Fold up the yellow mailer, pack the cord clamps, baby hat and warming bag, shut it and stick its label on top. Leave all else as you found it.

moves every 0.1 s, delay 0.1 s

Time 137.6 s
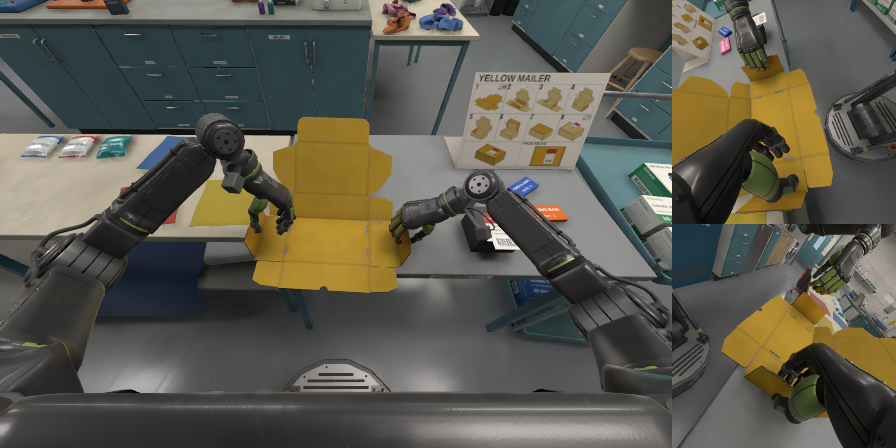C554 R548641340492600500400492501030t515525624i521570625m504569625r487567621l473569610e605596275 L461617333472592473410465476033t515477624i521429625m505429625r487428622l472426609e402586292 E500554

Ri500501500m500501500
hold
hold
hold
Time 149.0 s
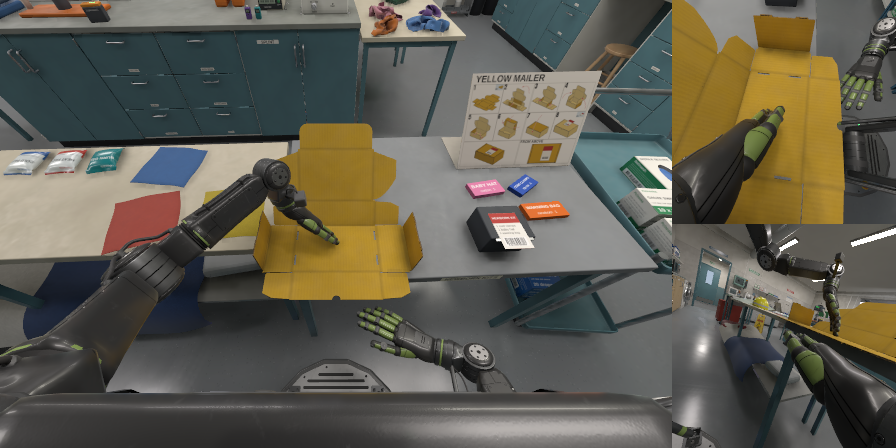C553 R529679280437578499434446552029t555604574i527643597m504653602r482645597l460622585e581618210 L477644334483580442423453458029t556396574i527357597m505348604r485356597l460377585e419597296 E500554

R476497527500502501500 Lm492500498
R476492527500502500500 Lm493500498r488503501
R485481519498501497500 Lm493499497r488503502
R496469508495501491500 Lm493499496r488502501
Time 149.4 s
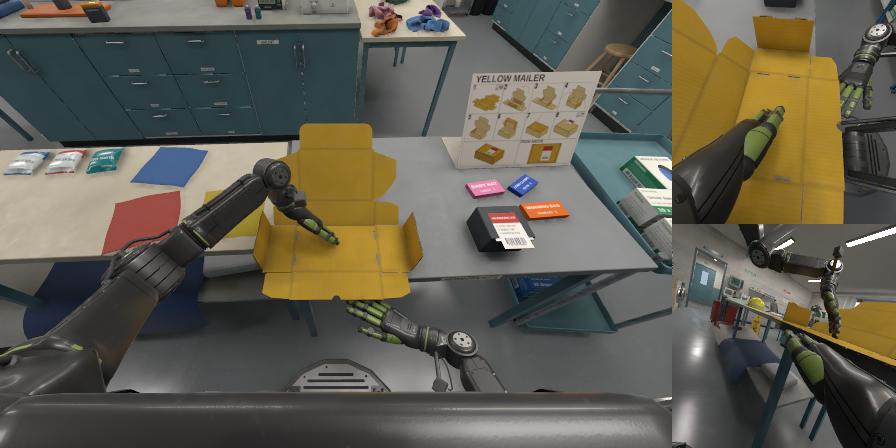C553 R519676290436577501436446554029t555604574i527643597m504653602r482645597l460622585e578621215 L477644333483580442422453459029t556396574i527357597m504348604r484356598l460377585e419597296 E500554

R504461503493500487500e528488496 Lm493499496r487502501
R505457506492498486500e528490507 Lm494498495
R505460512492497485500m501502497e524495521 Lm495497494r488503502
R504464517493496484500e518500533 Lm495497493r488504503
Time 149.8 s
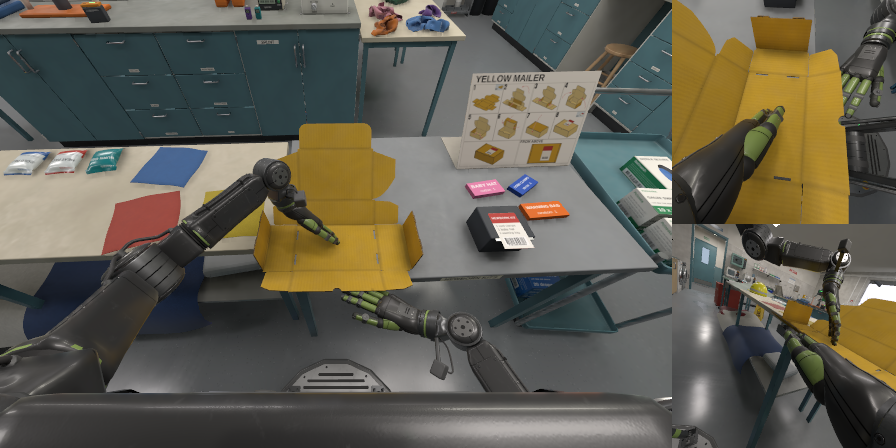C553 R521662292453588491426466558029t555604574i527643597m504653603r481643599l460622585e589617218 L477644334483580443422453458029t556396574i527357597m502347602r482355597l460377585e419597296 E500554

R505469522496494484500r501502497e513503542 Lr489504504
R506474524499491484500e509502547 Lm497497493r490505505
R506478525502489484500l500503497 Lm498499496
R506482527503488485500r501501500 Lm499501500r493510510
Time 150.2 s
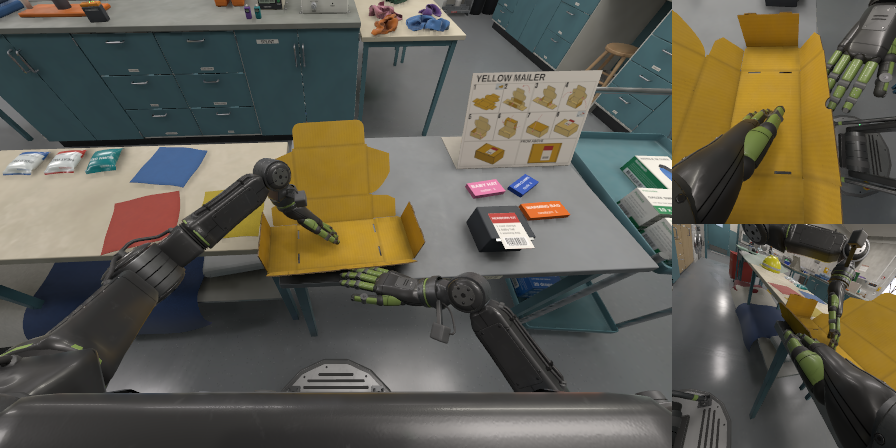C553 R525650300477596483415488552030t555604574i527643597m505653602r482645597l461619589e593617236 L477645334482580443423453458032t556396574i527357597m499341592r479350590l460377585e419597295 E500554

R505484529504487486500r500501500l499504496 Lm500503503r494511512
R504486530504487486500r500499501 Lm500503505r494511512
R503489531505488485500l497504495 Lm501503505r495510512
R501492532506490485500 Lm501504506r496511513
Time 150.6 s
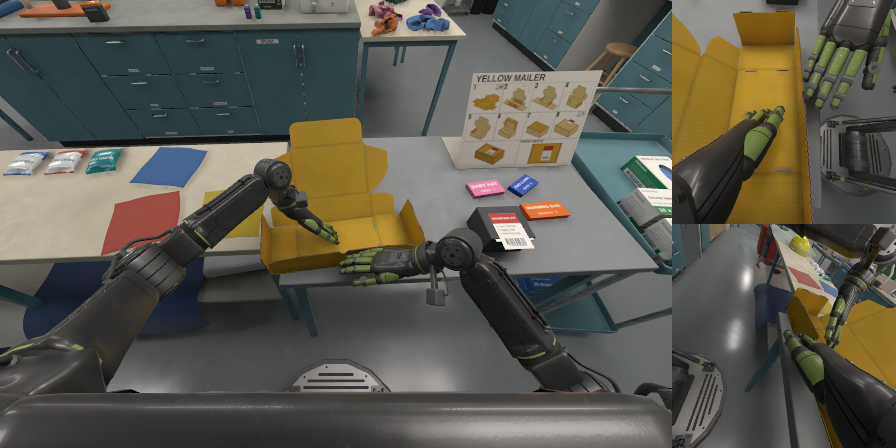C553 R528645311501599486407506536030t555604574i527643597m505653602r483645598l463621588e592615257 L477645334482580442423452458032t556396574i527357597m499342592r479349589l460377585e419597295 E500554

R500493525506492486500l496503495 Lm502504507r496512514
R499494510504495489500l496503495 Lm503505508r496513515
R499493493502497492500l496502496 Lm503505508r496513515
R499492479499499495500r497501499l500500501 Lt501500500m504505507r497514516
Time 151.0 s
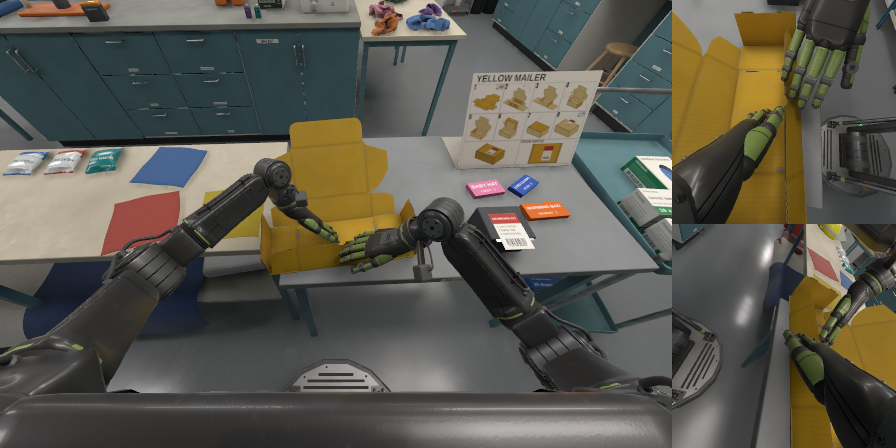C554 R530642319520598494406520527030t555604574i527643597m505653602r485644598l459624583e590613266 L478645334483580442423453457031t555396574i527357597m501342595r480350591l460377585e420597295 E500554

R499494472498502497500l501499502 Lm504505507r497515516
R498499470498504497500r497502498l502498503e501507484 Lm504505507r497516517
R500496473498505497500r497502498 Lm503505507r497517517
R504487479498505496500 Lm502506507r498517517
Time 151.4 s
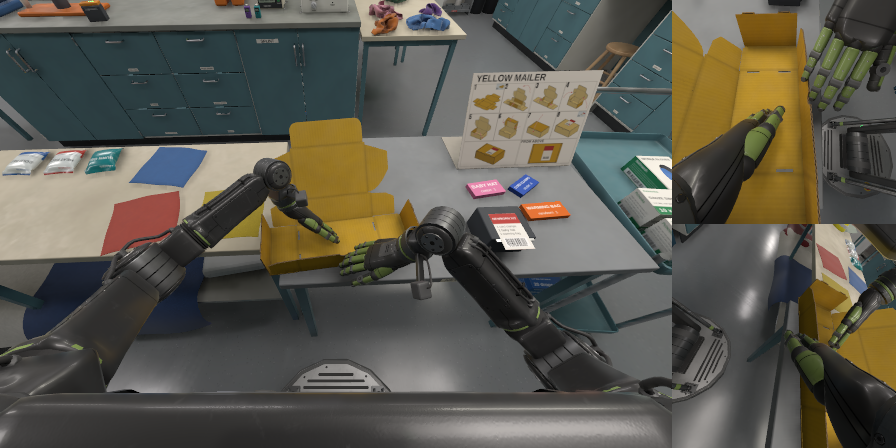C554 R529640308525597492408526530030t555604574i527643597m505653602r483645598l460623585e591614261 L478645334483580443423453457031t556396574i527357597m505344598r481351592l460377585e419597295 E500554

R511476488498505496500r498501498 Lm501508509r498518518
R517467495498505496500r499500499e516482519 Lr498518518
R520466504497505495500r501500500e525470529 L498502493m498506507r498519518
R522473514497506495500r502499501e526465529 L505489493494501507500
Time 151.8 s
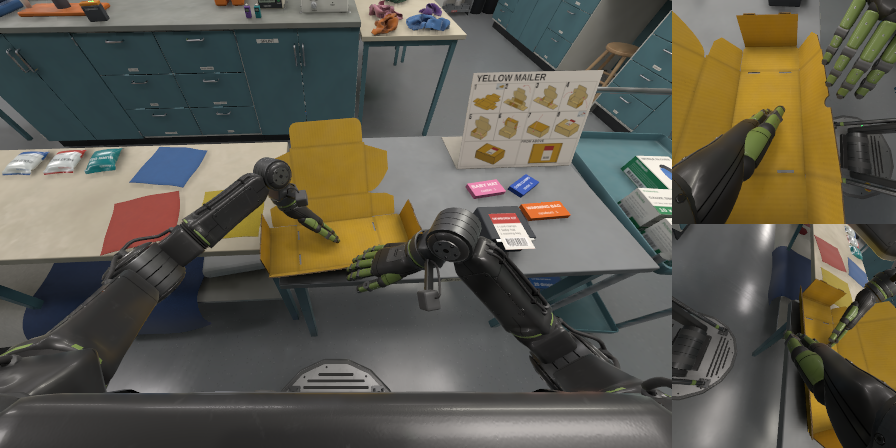C554 R535628304529595489412531536030t555604574i527643597m505653602r481646596l460623585e598607268 L478644334483580443423453457029t556396574i527357597m507347603r481353595l460377585e420596295 E500554

R524483526497507495500e523464526 L510486495498500509500m497503504r498517515
R525491535497507495500e516469523 L511492498505498510500m499497497r500510507
R526494540497507495500e506478520 L510498501511497510500m499496495r502490491
R525496542497507495500e502480519 L508503502515497510500m500497496r503486488
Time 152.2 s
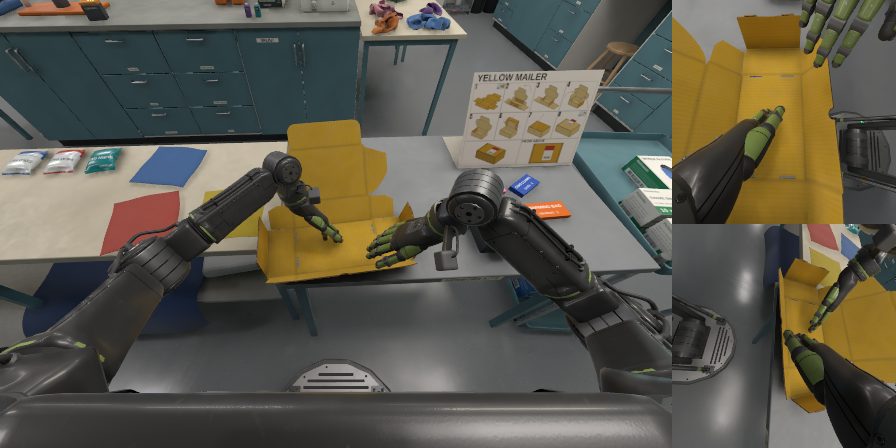C554 R546622315535592481419540543030t555604574i527643597m505653602r483645597l460623585e605594277 L482641333475580446430447453027t556396574i527357597m505350606r480372612l460377585e422595297 E500554

R525497542497507494500e501478521 L506505503515498509500m500498497r502488489
R526496543497507494500 L504506503514500508500r501494494
R525496542498506495500 L500507504510504505500m500499499
R525496542498506495500 L495506505506510502500r500498498
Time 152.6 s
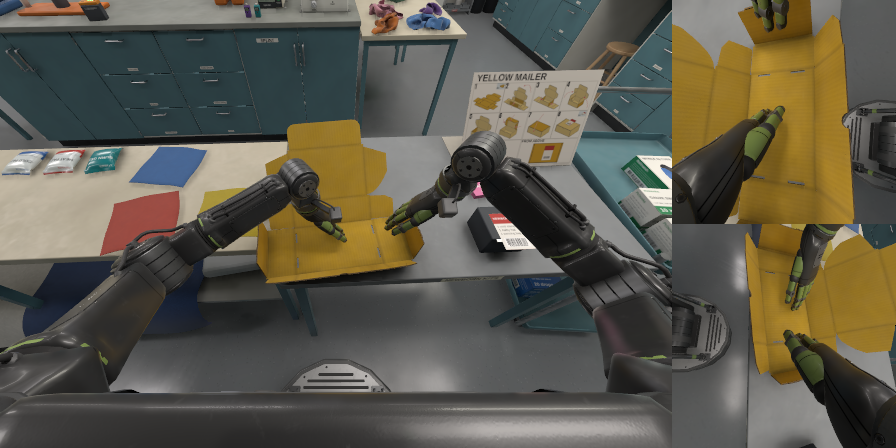C554 R558620334539587472427548549030t555604574i527643597m505653602r483645597l460623585e603587286 L484644335465586463437449441029t556396574i527357597m504347602r482356599l460377585e423595297 E500554

R519497532499505495500 L490507506502514501500
R509498515500503497500 L488507507500515500500
L488509506499515501500
L488511506499516501500
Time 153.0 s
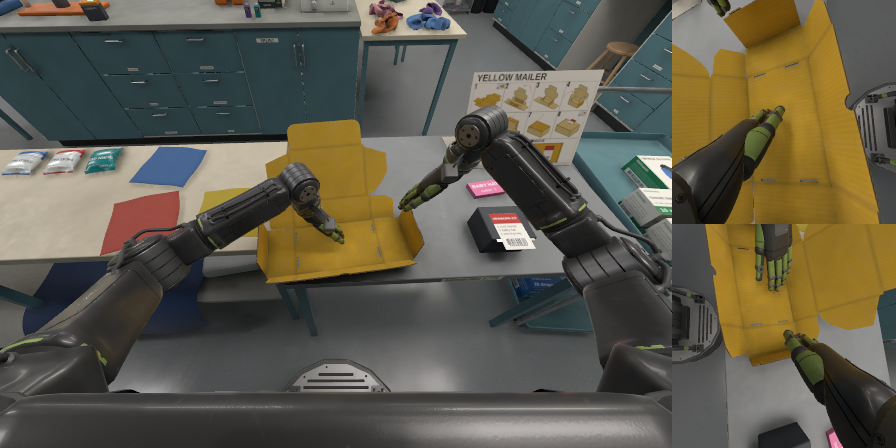C554 R564619344542585468433553552030t555604574i527643597m505653602r483645597l460623585e601584290 L480646339459588475426452453030t556396574i527357597m505346601r482355597l460377585e421594297 E500554

L490511504498512502500
L494509501497506503500
Lm499504505
L498507497
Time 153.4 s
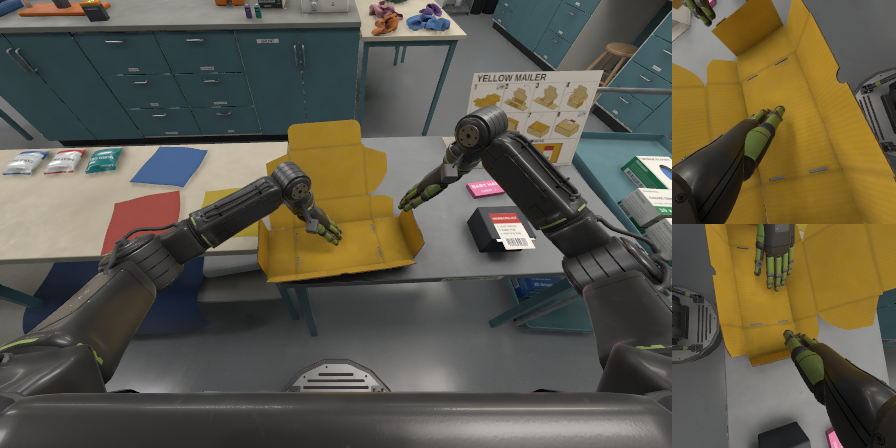C554 R564620345542585468433553552030t555604574i527643597m505653602r483645597l460623585e601584291 L478647342458589483419455462031t556396574i527357597m505344598r482355597l460377585e419593297 E500554

Lm499505506
Lm499506507
hold
R499499499 Lm499507507
Lm499507508
hold
R500499499
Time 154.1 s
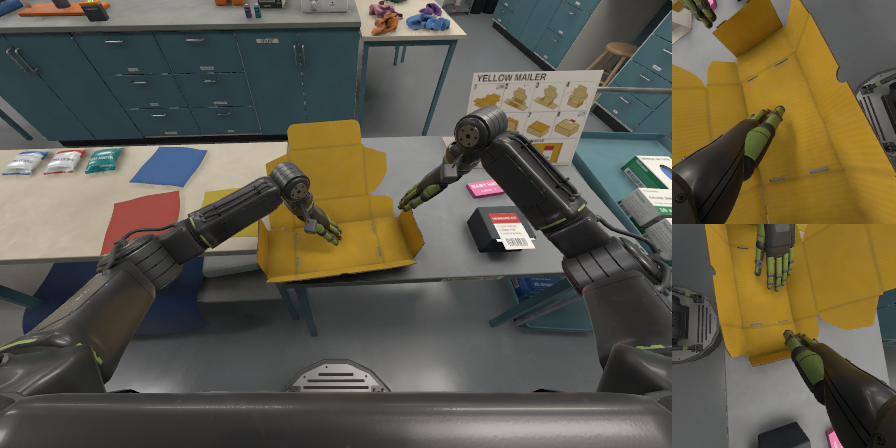C554 R564619344542585468433553552030t555604574i527643597m505653602r483645597l460623585e601584290 L478647342459590483419456462030t556396574i527357597m505345600r482355597l460377585e419593297 E500554

Lm499507508
R499500503 Lm499508509
R496507519500502502500 L497509496
R493514537500505503500 L496510496m499509510
R491518546500506504500 L495511496
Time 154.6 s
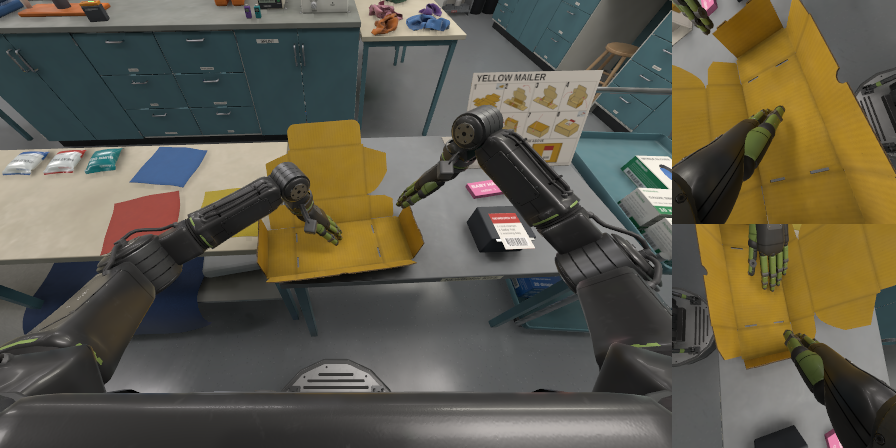C553 R563623352539586466433551554030t555604574i527643597m505653602r483645597l460623585e596584295 L477647343459590483418456462030t556396574i527357597m504345600r482355597l460377585e419594297 E500554

R490519547501505504500
R490522543501505503500 Lm499510511
R491525536501504503500 L497509496
R491527518499503502500 Lm498511512
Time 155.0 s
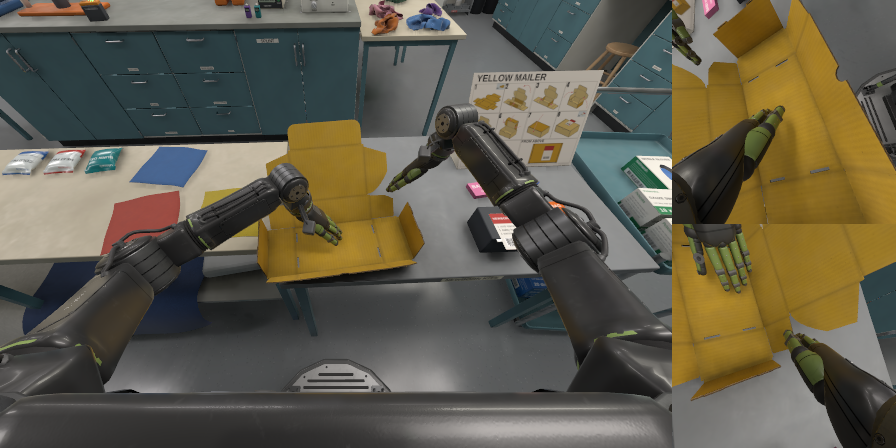C554 R559633370531587463435548559030t555604574i527643597m505653602r483645597l460623585e581581304 L478647342460590484418457462030t556396574i527357597m505345600r482355597l460377585e418594297 E500554

R492526501
R496513488500497498500
R501496482502493495500
R502486481503489492500 Lm498511511
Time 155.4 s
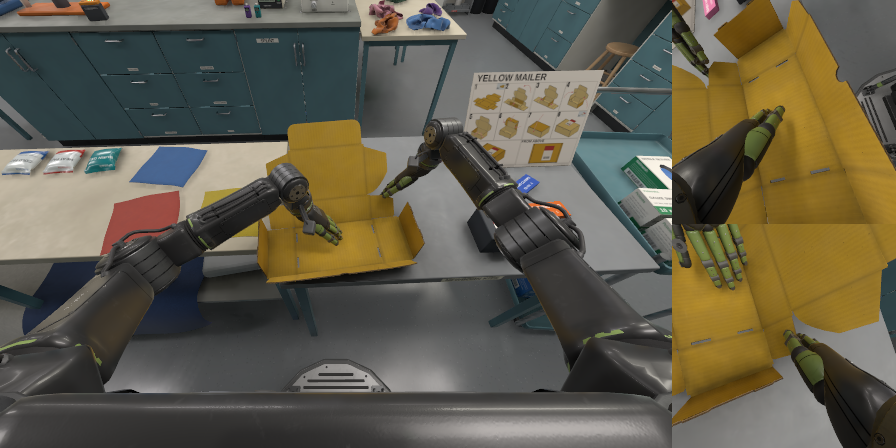C554 R557638367535587464435550557030t555604574i526645596m505653602r483645597l460623585e581585303 L478647342460590484418457462030t556396574i527357597m504345601r482355597l460377585e418594296 E500554

R500485481503487490500
R495487477504489488500
R489490473504492489500i503499501 Lm499511511
R484494471505498492500i504499501
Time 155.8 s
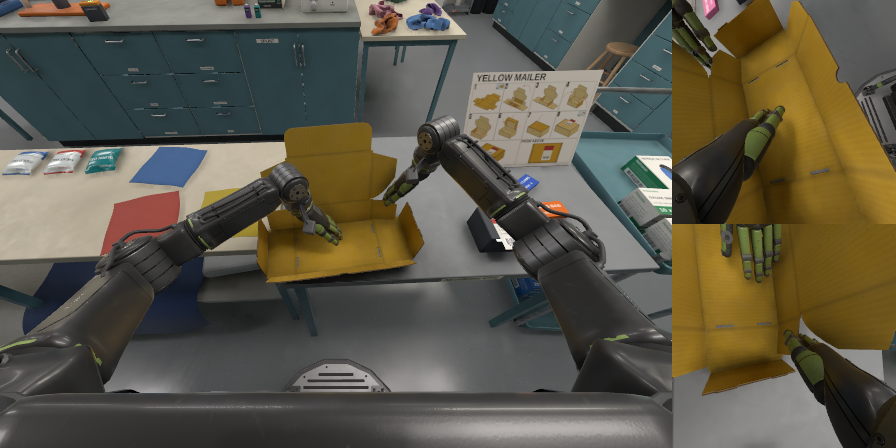C554 R556632359552582476435556551029t555604574i524643597m505653602r483645597l460623585e587587299 L478647342460590484418457463029t556396574i527357597m503346601r482355597l461377586e418594297 E500554

R479499472507504496500m500499501 Lm500511511
R475505474509506500500m500500501
R474509476510506504500i504500499r500500501 Lm500512511
R473510479509506507500r500501500e505514485 Ll498500499
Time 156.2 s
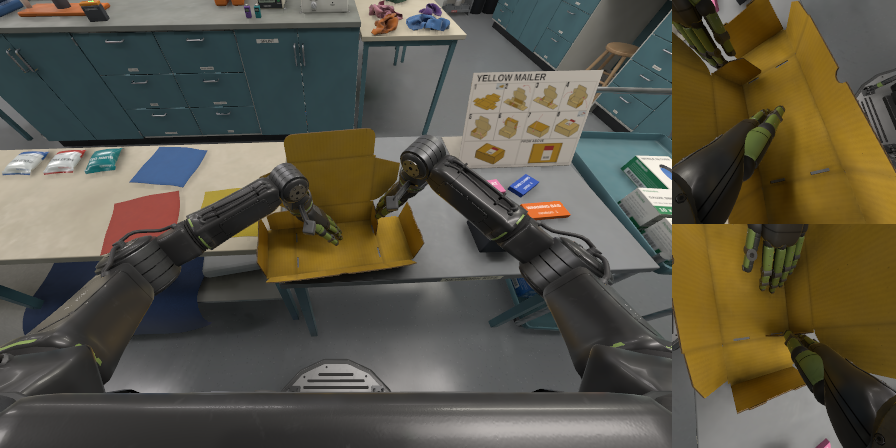C554 R547634348552584484440549563029t555604574i526642599m505653602r483645597l460623585e590593292 L478647342460590484418457462029t556396574i527357597m504346601r482355597l461377586e418594297 E500554

R472510483508506509500i504502498 Ll499500499
R472512490506505510500i502502498r500499500 Lm500513512
R473515496504506510500i500501499m501500500r500501498 Lm500513513
R476518504503507511500i498500500m501500499r500500499 Lm500512512
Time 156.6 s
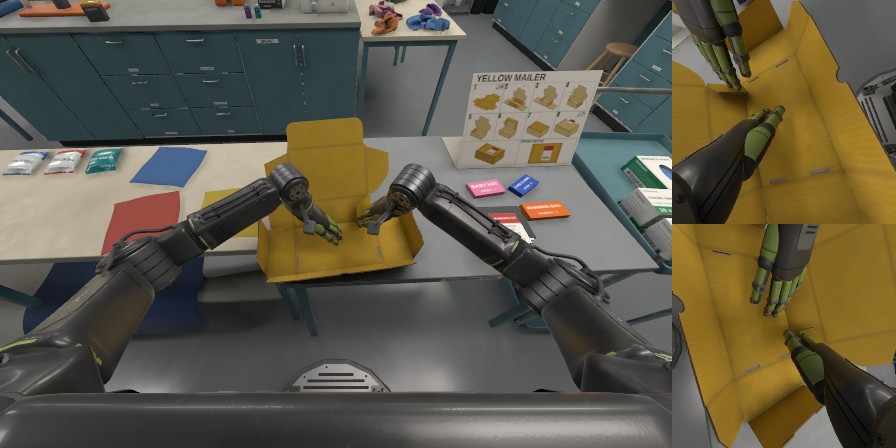C553 R535640344539591488441534573029t555604574i530643596m504652604r483645597l460623585e589599288 L478647343460590484418457462029t556396574i527357597m504346601r482355597l460377585e418594297 E500554

R480519508502508510500i497500500
R487509503500506508500m501502497r500499501 Lm500513513
R495495495498504504500
R503480485496502500500 Lm499514514
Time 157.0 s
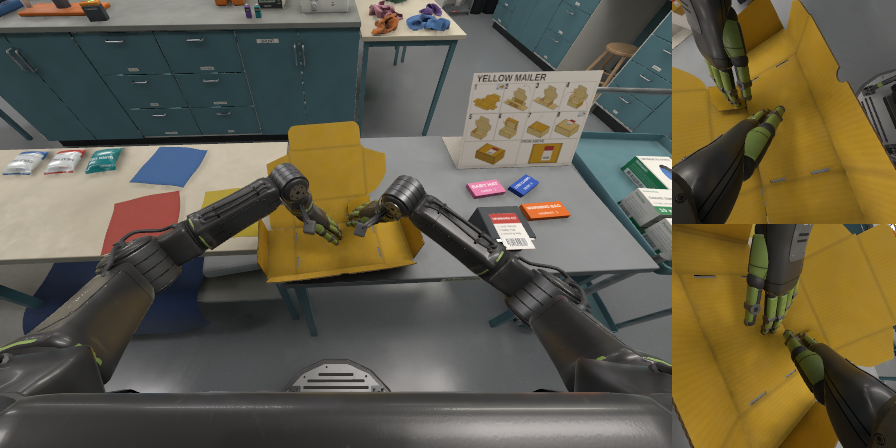C554 R529644344527595486445528579029t555604574i527643597m504653602r482645597l460623585e586603286 L478647343460590484418457462030t556396574i527357597m505346600r482355597l460377585e419594297 E500554

R510469478495500498500
R516465477494496496500 Lm499514514
R521465480494491495500 Lm499514514
R525465485495486495500
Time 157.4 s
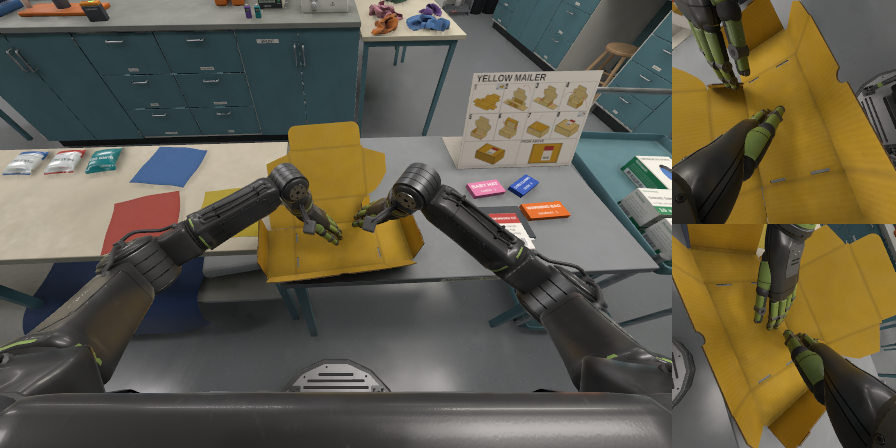C554 R535630336532593481442535573030t555604574i527643597m505653601r482645597l460623585e592598287 L478647343460590484418457462029t556396574i527357597m504346601r482355597l460377585e419594297 E500554

R528465487495484495500m500500501 Lm499514514
R529465488495483495500
R529467488495482495500e525469503 Lm499514514
R527475487496482496500e526470499
